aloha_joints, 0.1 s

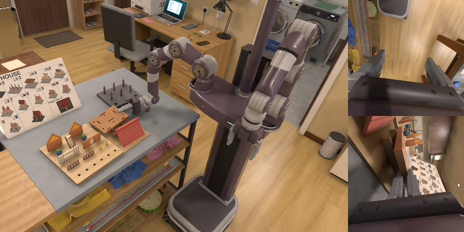R joints 80 71 45 68 -69 -85 84, 327 -519 47, 97 -19 -12, 12 0 99, 12. L joints 4 -5 12 133 1 39 -5, 302 203 298, 0 0 -100, 0 100 0, 94. Torso joints 834. Base. Camera 1065 445 1013, -62 -48 -63, -68 73 11
[0.071, -0.081, 0.213, 2.323, 0.010, 0.682, -0.079, 1.00, 1.401, 1.242, 0.788, 1.190, -1.200, -1.480, 1.469, 0.13, 0.834, 0.000, 0.000, 0.000]

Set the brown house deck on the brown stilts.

[0.073, -0.081, 0.214, 2.324, 0.010, 0.680, -0.081, 1.00, 1.403, 1.232, 0.790, 1.198, -1.203, -1.489, 1.469, 0.00, 0.835, 0.000, 0.000, 0.000]
